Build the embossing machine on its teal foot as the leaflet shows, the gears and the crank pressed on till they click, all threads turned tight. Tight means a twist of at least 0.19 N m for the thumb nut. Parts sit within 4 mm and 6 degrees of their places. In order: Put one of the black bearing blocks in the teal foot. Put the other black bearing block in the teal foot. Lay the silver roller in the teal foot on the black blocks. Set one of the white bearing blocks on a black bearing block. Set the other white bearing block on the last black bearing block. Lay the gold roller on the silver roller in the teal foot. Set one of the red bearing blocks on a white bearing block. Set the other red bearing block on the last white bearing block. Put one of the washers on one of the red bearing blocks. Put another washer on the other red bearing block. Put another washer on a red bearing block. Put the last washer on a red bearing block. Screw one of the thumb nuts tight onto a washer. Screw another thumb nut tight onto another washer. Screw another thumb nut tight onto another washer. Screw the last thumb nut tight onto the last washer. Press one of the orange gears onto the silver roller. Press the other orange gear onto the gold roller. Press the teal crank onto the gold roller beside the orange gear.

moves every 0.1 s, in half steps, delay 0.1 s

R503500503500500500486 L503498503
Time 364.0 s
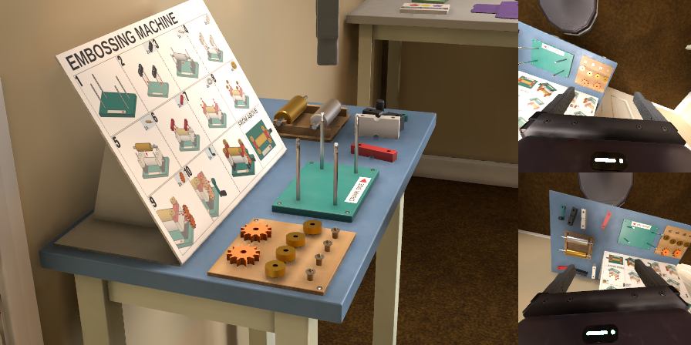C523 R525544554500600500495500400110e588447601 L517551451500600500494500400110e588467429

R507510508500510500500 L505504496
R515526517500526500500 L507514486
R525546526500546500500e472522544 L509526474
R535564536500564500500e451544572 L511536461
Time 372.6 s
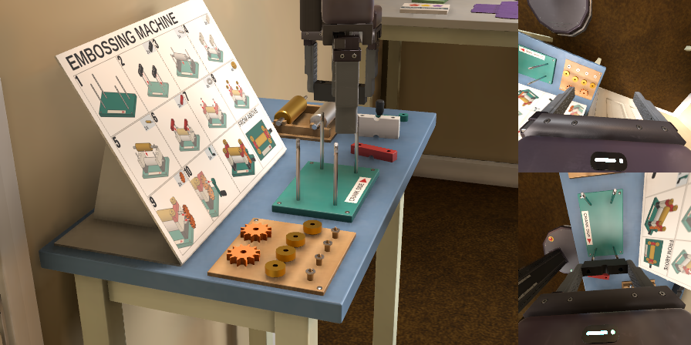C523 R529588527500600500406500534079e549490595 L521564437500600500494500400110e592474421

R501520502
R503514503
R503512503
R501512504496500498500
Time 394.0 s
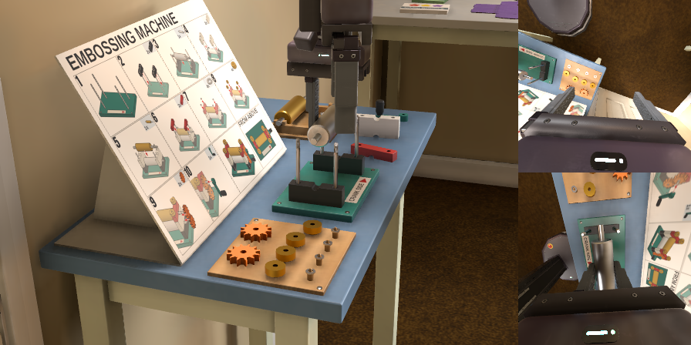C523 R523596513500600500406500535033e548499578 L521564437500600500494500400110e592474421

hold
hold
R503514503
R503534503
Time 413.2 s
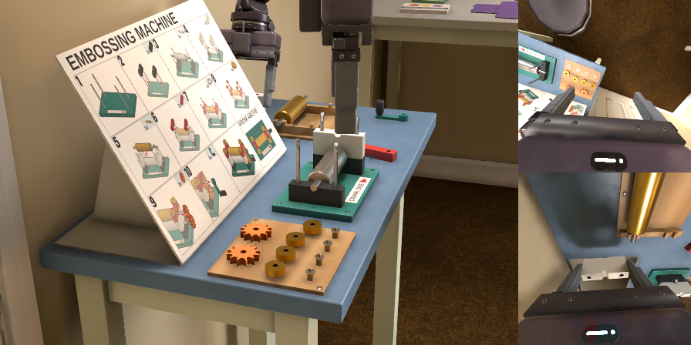C523 R492605573489593465596500472079e557507633 L521564437500600500494500400110e592474421

R587458466499504498500e529480533
R576460450e516484518
R564460433500502500500e499484496
R549464420500502500500e482486473
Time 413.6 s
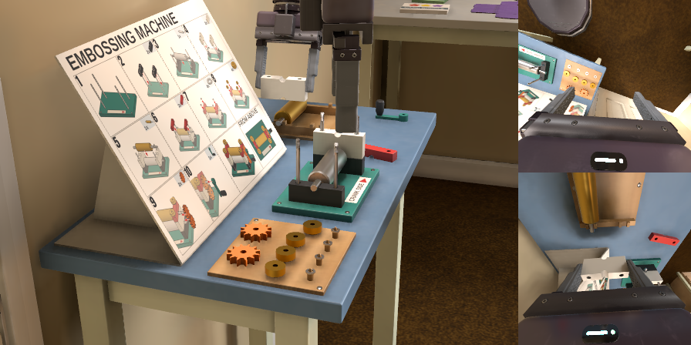C523 R510595564488593465595500469079e564502641 L521564437500600500494500400110e592474421

R534468411e470488457
R522472406499502498500e463490442
R512474402e459490429
R508474403e461492422
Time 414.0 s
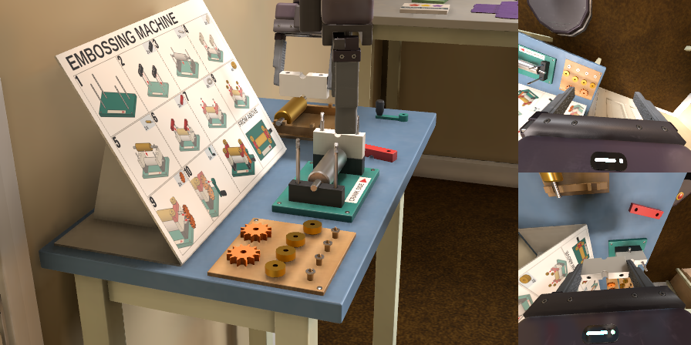C523 R516589543488593465595500468079e558499633 L521564437500600500494500400110e592474421

R505476403498502501500e465494421
R505476403
R505476403
R505476403500502500500
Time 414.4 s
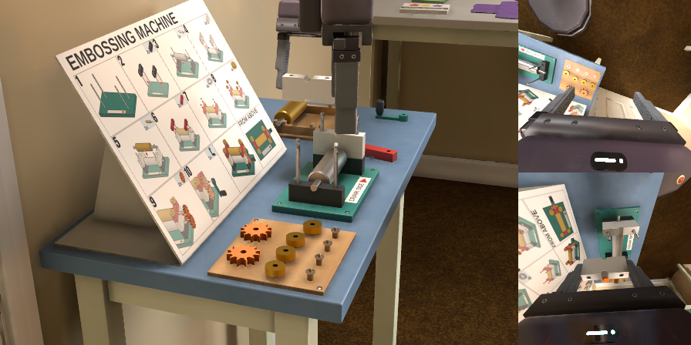C523 R517584521488593465594500467079e551497616 L521564437500600500494500400110e592474421

R505478405e486496406
R504488414e493496413
R503498425498502501500
R503512455
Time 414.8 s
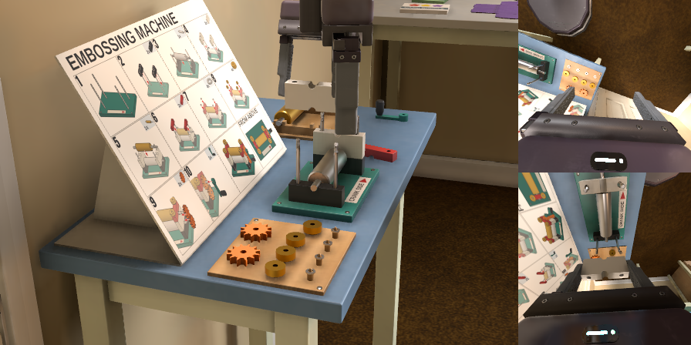C523 R517581500488593465594500466079e547496596 L521564437500600500494500400110e592474421

R502524485
R503518500
hold
R503498503
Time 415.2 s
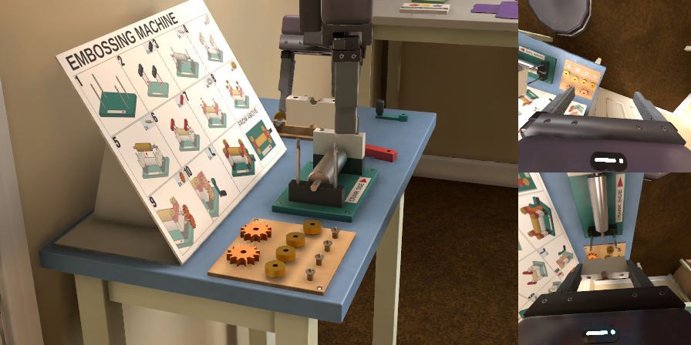C523 R517585496487593465594500465079e547499590 L521564437500600500494500400110e592474421

hold
R503500503
R505512509
R506524516
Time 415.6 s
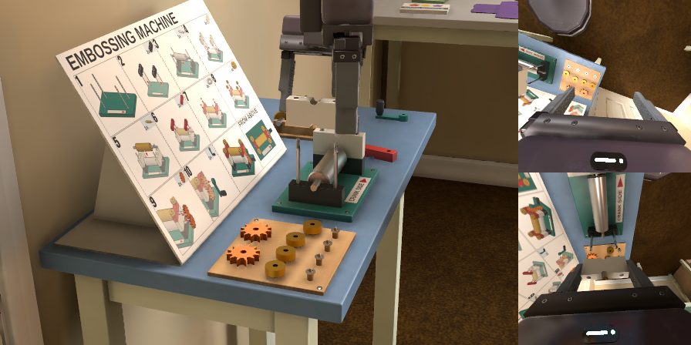C523 R517585496487593465594500465079e547499590 L521564437500600500494500400110e592474421

R506526513
R504522507
R503516503
R501512502
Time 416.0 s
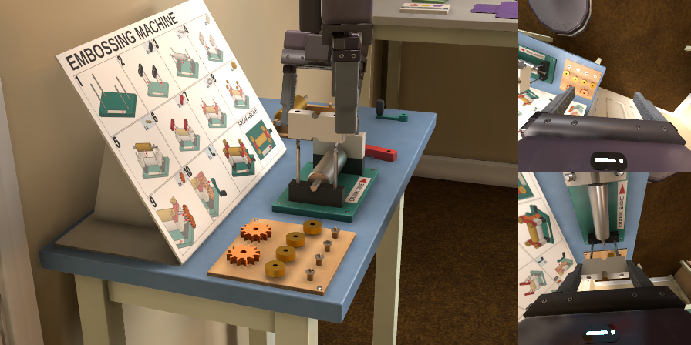C523 R518591498487593465594500465079e546502591 L521564437500600500494500400110e592474421

R501512504496498498500
R501512504492500497500
R501512504493500498500
R501512504
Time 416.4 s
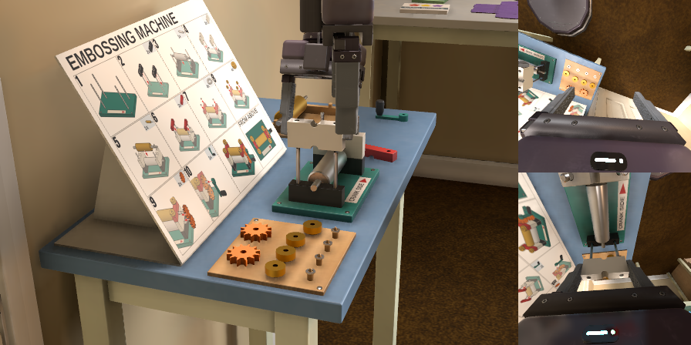C523 R518594498489592462594497466079e546505593 L521564437500600500494500400110e592474421

hold
R500502503
hold
hold
